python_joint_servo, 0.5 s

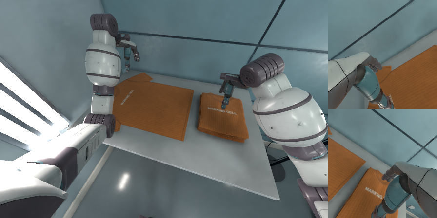R joints 69 33 -34 116 31 -100 42, 728 -150 210, -1 0 -100, 100 1 -1, 105, tips 22 -5 154, 29 118 157, 6 122 154. L joints 69 22 7 96 21 -105 -4, 811 420 275, 0 0 -100, -100 0 0, 109, tips 22 6 154, 30 -123 155, 6 -125 154. Torso joints 450. Base. Head 17 49. Camera 206 24 623, 63 20 -75, 30 -96 0
right.servo_j([1.206, 0.573, -0.588, 2.031, 0.549, -1.752, 0.730])
right.gripper.move(0.105)
right.move_thumb(0.022, -0.005, 0.154)
right.move_index(0.029, 0.118, 0.157)
right.move_middle(0.006, 0.122, 0.154)
left.servo_j([1.210, 0.381, 0.127, 1.681, 0.370, -1.832, -0.075])
left.gripper.move(0.109)
left.move_thumb(0.022, 0.006, 0.154)
left.move_index(0.030, -0.123, 0.155)
left.move_middle(0.006, -0.125, 0.154)
torso.move(0.450)
base.move(0.000, 0.000, 0.000)
head.move(0.300, 0.848)

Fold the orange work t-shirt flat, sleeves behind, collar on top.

right.servo_j([1.287, 0.418, -0.701, 1.828, 0.444, -1.679, 0.741])
right.gripper.move(0.095)
right.move_thumb(0.022, -0.002, 0.153)
right.move_index(0.030, 0.127, 0.154)
right.move_middle(0.006, 0.117, 0.154)
left.servo_j([1.197, 0.442, 0.175, 1.492, 0.411, -1.663, -0.190])
left.gripper.move(0.094)
left.move_thumb(0.022, -0.002, 0.153)
left.move_index(0.030, -0.114, 0.155)
left.move_middle(0.006, -0.115, 0.154)
head.move(0.298, 0.849)
